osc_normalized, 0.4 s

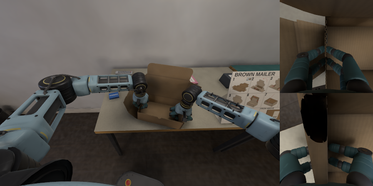R 499 -130 -4, 1 1 -100, 1 100 1, 11, tips 19 -15 107, 19 12 106, -19 12 106, -19 -14 106. L 500 110 46, 17 -1 -99, -2 -100 0, 0, tips 18 5 130, 19 -9 130, -19 -7 130, -19 7 130. Base. Camera 128 22 553, 67 18 -72, 25 -97 0

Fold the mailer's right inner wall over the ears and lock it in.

[0.003, 0.002, -0.010, 0.000, 0.000, 0.000, 0.58, 0.000, -0.045, 0.014, 0.000, 0.043, 0.013, 0.000, 0.049, 0.013, 0.000, -0.044, 0.014, 0.000, 0.000, 0.000, 0.000, 0.000, 0.000, 1.00, 0.000, 0.000, 0.000, 0.000, 0.000, 0.000, 0.000, 0.000, 0.000, 0.000, 0.000, 0.000, 0.000, 0.000, 0.000]
